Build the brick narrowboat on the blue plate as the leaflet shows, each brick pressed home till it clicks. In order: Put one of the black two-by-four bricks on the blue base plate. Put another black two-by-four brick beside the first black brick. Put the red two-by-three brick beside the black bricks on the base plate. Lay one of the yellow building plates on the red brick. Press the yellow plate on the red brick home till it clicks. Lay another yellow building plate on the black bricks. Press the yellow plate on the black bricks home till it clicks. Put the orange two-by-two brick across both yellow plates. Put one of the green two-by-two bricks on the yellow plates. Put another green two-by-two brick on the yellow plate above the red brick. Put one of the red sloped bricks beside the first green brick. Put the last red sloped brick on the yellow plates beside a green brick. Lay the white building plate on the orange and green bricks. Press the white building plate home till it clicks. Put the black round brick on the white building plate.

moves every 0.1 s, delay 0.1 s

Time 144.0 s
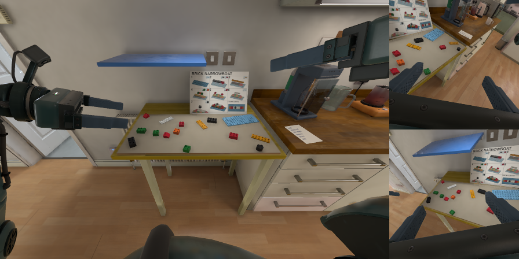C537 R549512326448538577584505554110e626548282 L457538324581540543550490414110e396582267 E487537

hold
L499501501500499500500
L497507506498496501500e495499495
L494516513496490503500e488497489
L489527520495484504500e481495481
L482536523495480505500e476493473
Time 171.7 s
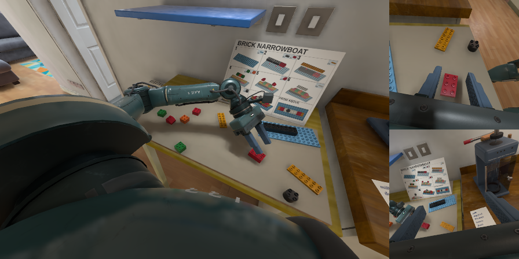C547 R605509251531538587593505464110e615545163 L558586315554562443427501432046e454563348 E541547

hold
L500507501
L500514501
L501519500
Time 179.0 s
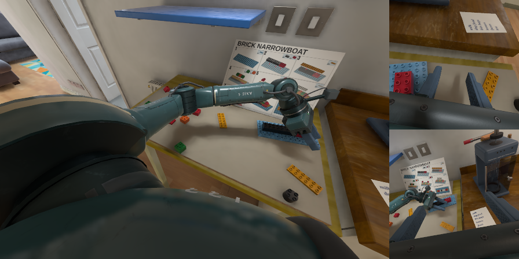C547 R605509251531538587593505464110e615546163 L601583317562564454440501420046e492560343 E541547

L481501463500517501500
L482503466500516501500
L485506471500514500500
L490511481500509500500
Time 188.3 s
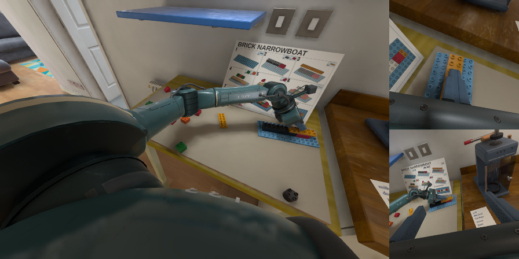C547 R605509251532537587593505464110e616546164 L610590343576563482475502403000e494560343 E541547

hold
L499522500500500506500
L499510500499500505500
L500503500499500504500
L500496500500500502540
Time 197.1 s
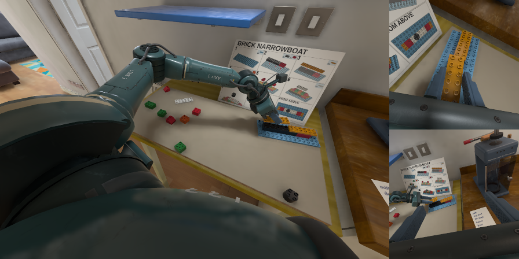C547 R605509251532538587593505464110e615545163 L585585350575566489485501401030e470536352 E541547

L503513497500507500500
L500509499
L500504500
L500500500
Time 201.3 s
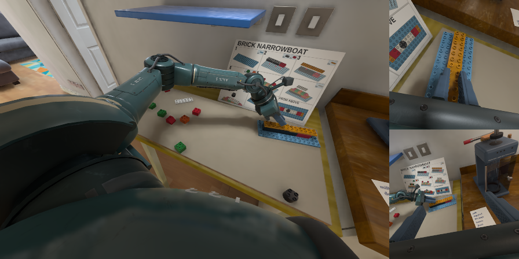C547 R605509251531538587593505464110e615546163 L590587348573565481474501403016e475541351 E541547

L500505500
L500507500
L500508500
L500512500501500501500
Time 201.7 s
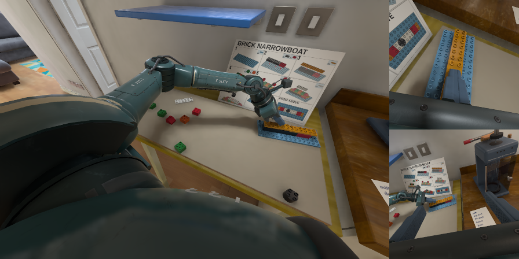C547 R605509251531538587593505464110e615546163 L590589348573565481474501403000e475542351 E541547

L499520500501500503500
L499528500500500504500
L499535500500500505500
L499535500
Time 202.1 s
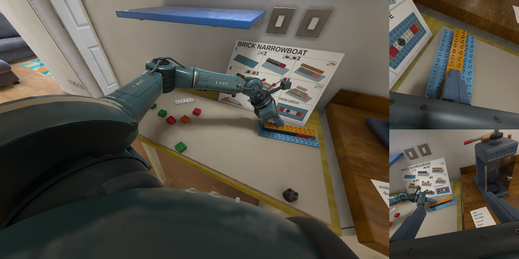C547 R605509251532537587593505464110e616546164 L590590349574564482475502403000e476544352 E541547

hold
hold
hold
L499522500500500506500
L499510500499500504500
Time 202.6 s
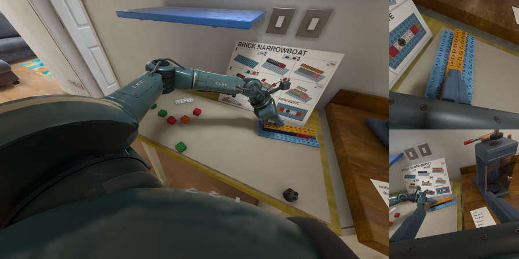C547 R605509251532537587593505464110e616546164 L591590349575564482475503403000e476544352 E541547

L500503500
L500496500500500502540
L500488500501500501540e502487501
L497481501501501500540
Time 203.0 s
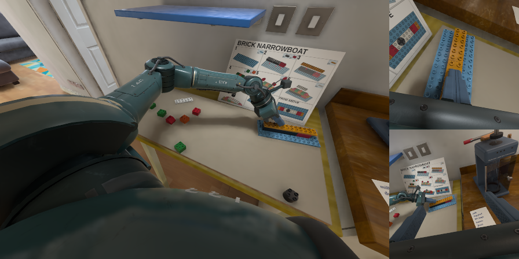C547 R605509251531538587593505464110e615545163 L590589348574565481475501403004e475543351 E541547

L485477503500502500533
L471479505500503500500
L459486506500505500500
L452494507499506500500
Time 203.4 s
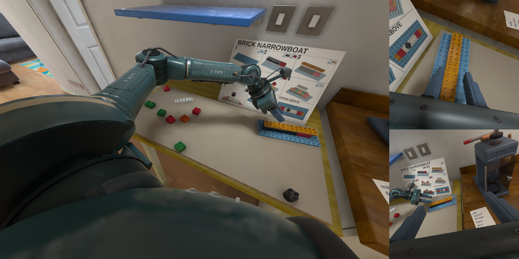C547 R605508251531538587593506464110e615544162 L583579349573565480472502404040e468538352 E541547

L449499508499507499500
L448501508500507499500
L447501508500507500500
L448501507499507500500
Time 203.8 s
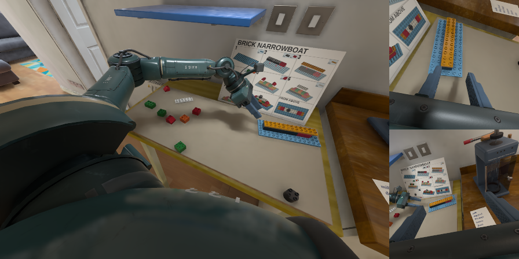C547 R605508251531538587593505464110e615544162 L561578352571565473463502407046e449540352 E541547

L448501508499507500500e461499488
L448502508499507500500
L448502508500507499500
L448502508500507499500
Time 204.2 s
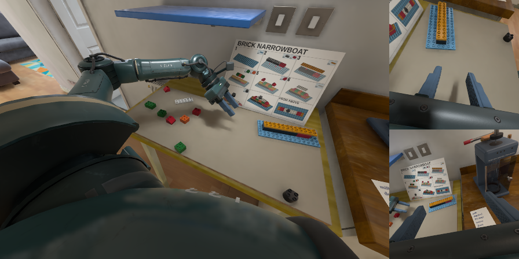C547 R605509251531538587593505464110e615546163 L538579356568564466454501411046e431541347 E541547

L448501508499506500500
L448501508499506500500
L448502508500507500500
L449502508500507500500
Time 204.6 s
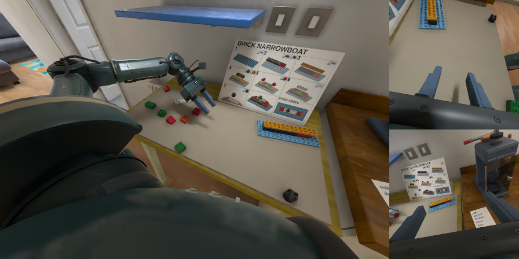C547 R605509251531538587593505464110e615546163 L515580359566563459446502416046e418540339 E541547

L453505507499506500500
L459509506499505500500
L473514504500504500500
L487516502500502500500
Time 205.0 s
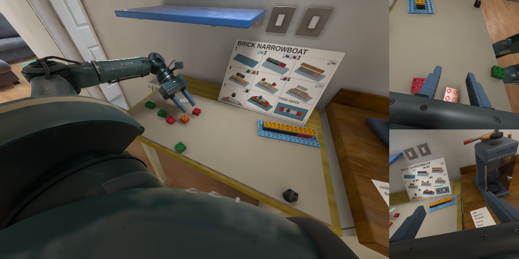C547 R605509251531538587593505464110e615546163 L495582362562563453439502421046e410539333 E541547

L496511501
hold
hold
hold
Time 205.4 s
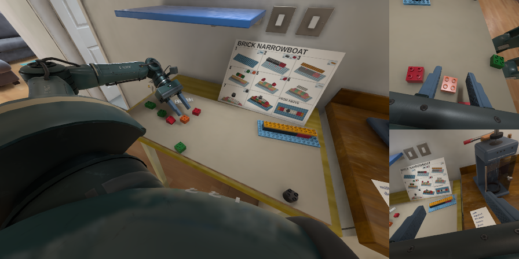C547 R605509251531538587593505464110e615546163 L491586363561563452437502422046e410539333 E541547

L501507501500501500500
L501514501
L501519501500501500500
L500520500500501500500
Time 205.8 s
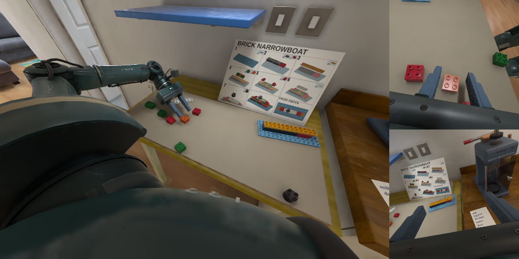C547 R605509251531538587593505464110e615546163 L491590363561563451436502423046e411540334 E541547

L500517500
L500513500
hold
L500502500
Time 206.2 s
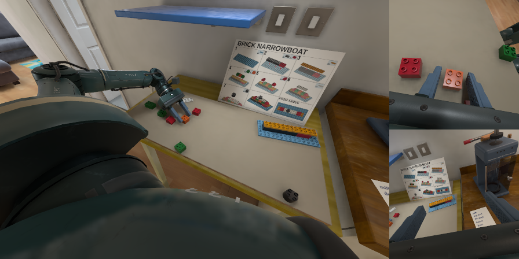C547 R605509251531538587593505464110e615546163 L492597363560563451436501423046e412541335 E541547

L500500500500500500460
L500500500500500500460
L500500500500500500460
hold
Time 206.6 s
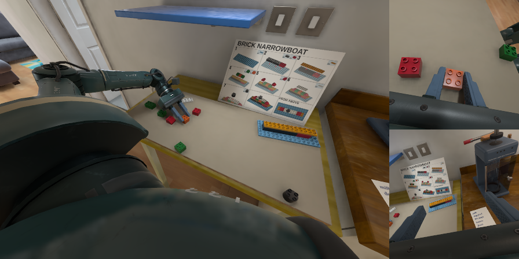C547 R605509251531538587593505464110e615546163 L492597363560563451436502423031e412541335 E541547

hold
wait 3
L501487500
L504475500
L517470498500498500500
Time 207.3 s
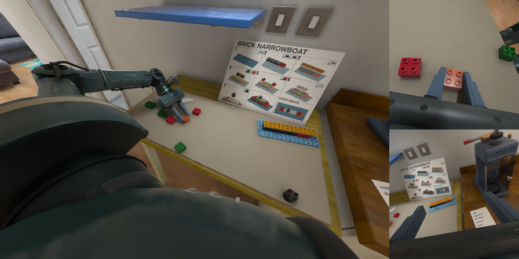C547 R605509251531538587593505464110e615546163 L492595363560563451436501423030e412541335 E541547

L532473495500496500500
L544481492500495500500
L550490491500494500500e517500514
L552495491500494500500
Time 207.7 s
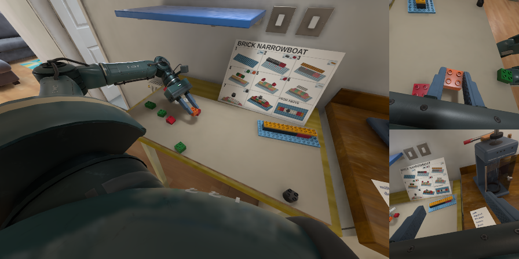C547 R605509251531538587593505464110e615546163 L504584361562563454440501420030e414541337 E541547

L552496492500494500500
L552497491500494500500
L552498491500494499500
L551498491500494499500
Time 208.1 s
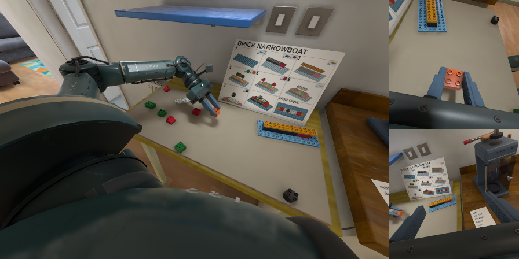C547 R605509251532538587593505464110e615545163 L527582357566563459447501415030e425541344 E541547

L551497492500493500500e534498514
L552497492500493500500
L552497491501494500500
L551498491501494500500
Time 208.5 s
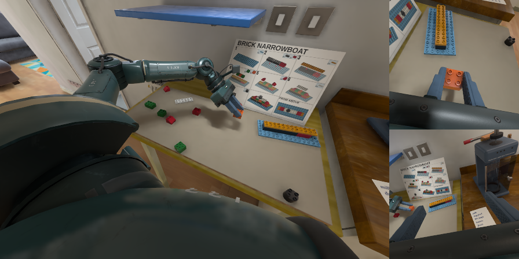C547 R605509251532538587593505464110e615545163 L550580354570563465455501411030e440541350 E541547

L551497492500494499500
L551498492500494499500
L551498492500494500500
L551498491500494500500
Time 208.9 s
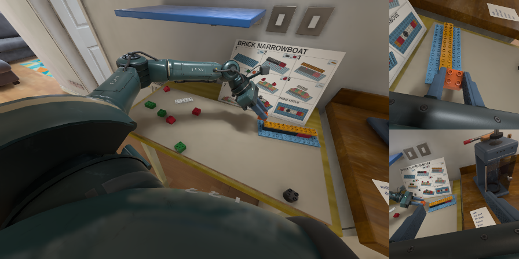C547 R605509251532538587593505464110e615545163 L573579350573562471463501407030e459541353 E541547

L550501492500494500500e546491496
L544506493501494500500e542494493
L536511495501495500500
L521516497
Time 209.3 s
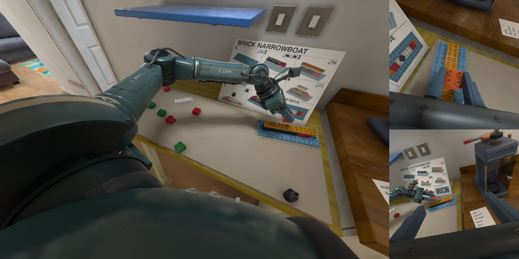C547 R605509251532538587593505464110e615545162 L594579346575562478471501404030e478538351 E541547

L507517499
L500511500500499500500
hold
hold
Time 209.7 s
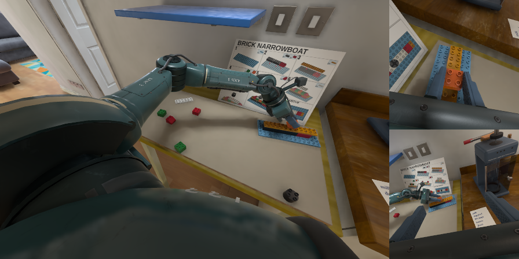C547 R605509251532538587593505464110e615545162 L600585345576562480473501404030e484541349 E541547

hold
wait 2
L500501501
L500502501
L500503500
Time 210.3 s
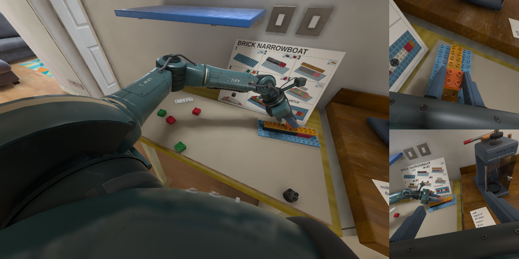C547 R605509251531538587593505464110e615545163 L599586345576562480474501404030e484541349 E541547

L500503500
L500503500
L500504500
L500508500
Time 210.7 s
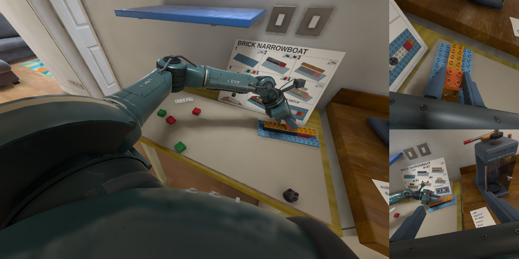C547 R605509251531538587593505464110e615545163 L600587345576562480474501404030e484542349 E541547

L500512500500500501500
L499518500500501502500
L499522500500501503500
L499523500
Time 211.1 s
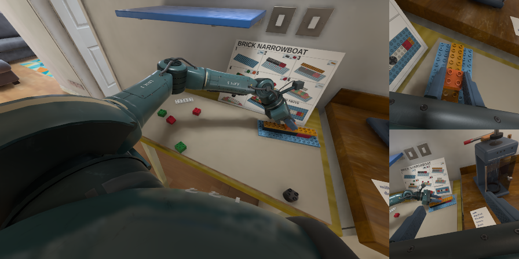C547 R605509251532537587593505464110e616545163 L600588346576562480474501404030e485543350 E541547

L499524500
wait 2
L499514500500500502500
L500506500500500501500
L500503500
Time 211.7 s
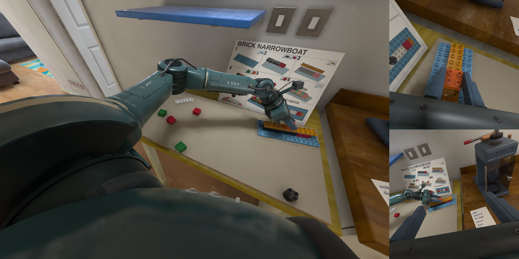C547 R605509251532537587593505464110e616545163 L600588346576562480474501404030e485543350 E541547

L500501500500500500516
hold
hold
hold
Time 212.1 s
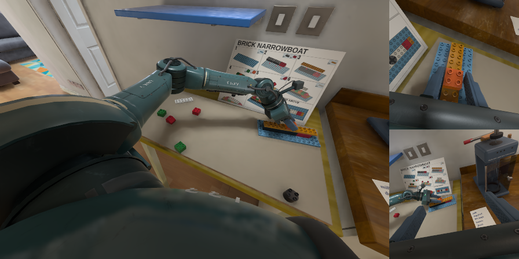C547 R605509251531538587593505464110e615545162 L599588345576562480474501404041e484543349 E541547

L500498500
L500491500
L497483500500501500500
L485478498500502500500
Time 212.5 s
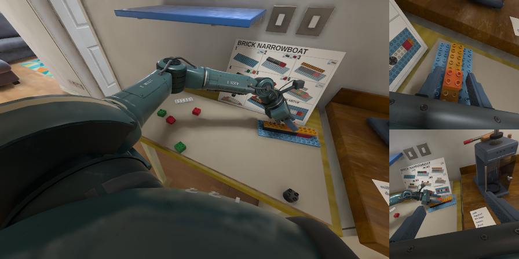C547 R605509251531538587593505464110e615545162 L599587345576562480474501404046e484542349 E541547

L471479494500504501500
L458486492500506501500
L451494490499507500500
L448499490499507500500e452498504
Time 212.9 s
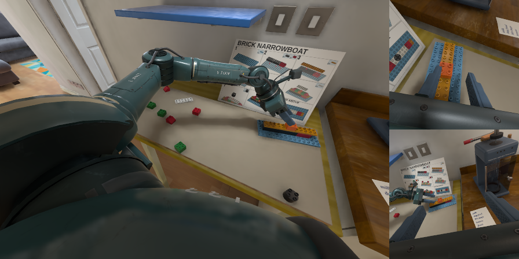C547 R605509251531538587593505464110e615545163 L588578343574563476468501405046e473538352 E541547

L447501489500507500500e452498500
L448501489500508500500
L447502489500508501500
L447502489500508501500
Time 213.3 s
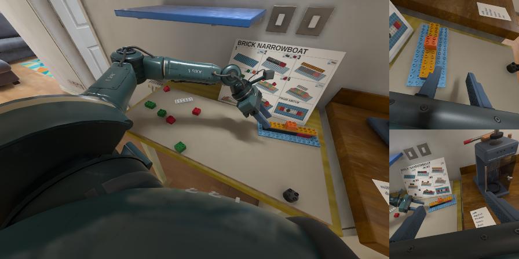C547 R605509251531538587593505464110e615545163 L565578339572562469459502409046e451538352 E541547

L447502489500508500500
L447502489499508500500
L448501489499508500500
L448502489500508501500
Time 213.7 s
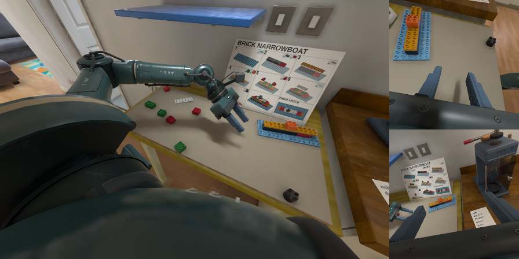C547 R605509251531538587593505464110e615545162 L542579334568563461449502414046e431539346 E541547

L447502489500507501500
L447501490499507500500
L447501490499508500500
L447502490500508500500
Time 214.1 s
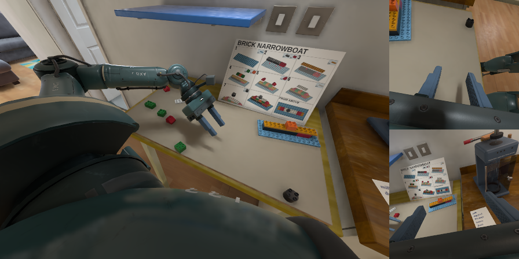C547 R605509251531538587593505464110e615545163 L520579330563563455441502420046e413538335 E541547

L448503490500508500500
L451505490500507501500
L458508492499506501500
L472513495499504500500
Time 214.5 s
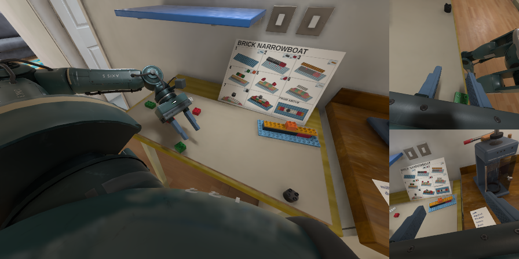C547 R605509251531538587593505464110e615545163 L497581325558564449432502426046e399536321 E541547

L486516497500503500500
L495511499
L498504500
hold
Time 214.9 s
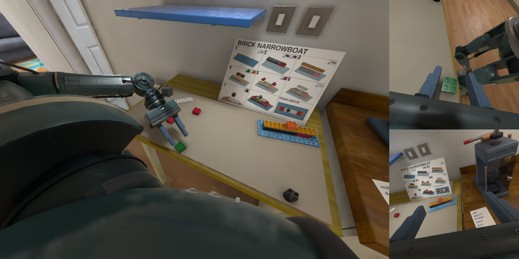C547 R605509251531538587593505464110e615545162 L489586324555563446429502430046e396534316 E541547

hold
L501507501
L501514501
L501519501
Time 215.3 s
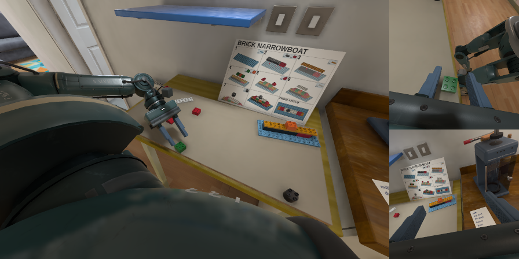C547 R605509251531538587593505464110e615545163 L489587324555564446429502430046e396534317 E541547

L500519501
L500516500
L500512500500500500500
L500507500
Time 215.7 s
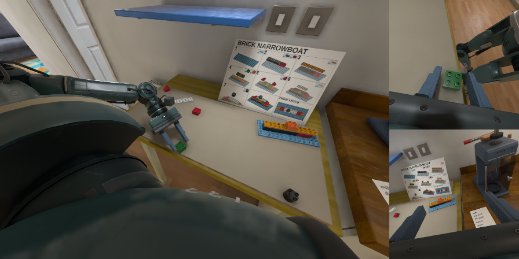C547 R605509251531538587593505464110e615545162 L489595324555564446429502430046e398535319 E541547

hold
hold
L500500500500500500460
L500500500500500500460
L500500500500500500460
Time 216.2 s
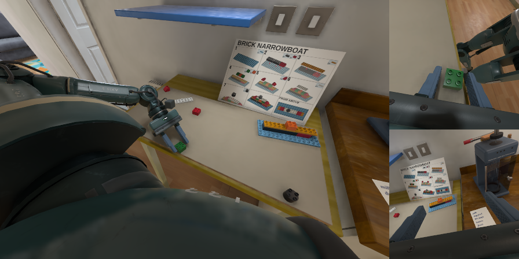C547 R605509251531538587593505464110e615545162 L489597324555563446429501430045e398535320 E541547

L500500500500500500464
hold
hold
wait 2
L501486501
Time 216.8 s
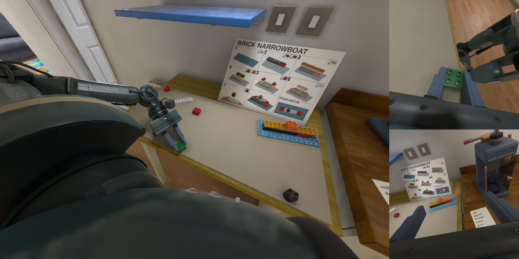C547 R605509251531538587593505464110e615545162 L489597324555563446429501430030e398535320 E541547

L505473502500499500500e495502496
L519470504500497500500
L535474507500495500500
L547482510500493500500
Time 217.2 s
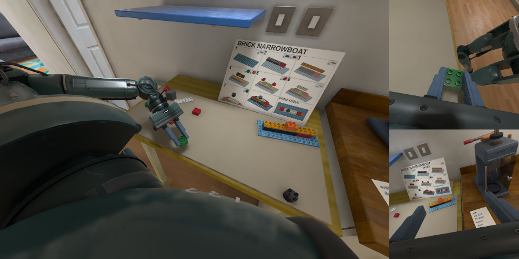C547 R605509251532538587593505464110e615545163 L493588325556564447431502428030e398536320 E541547

L552490512500492500500
L554495513500492500500
L554497513500491499500
L554498513500491499500
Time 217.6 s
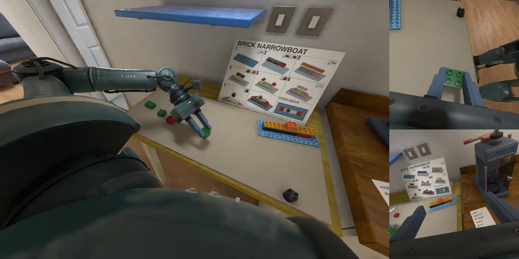C547 R605509251532538587593505464110e615545163 L515582330561564453438501421030e410538334 E541547

L554498513500492500500e540501527
L555498513500492500500e544497525
L555498513501491500500e545497521
L554498513501491499500
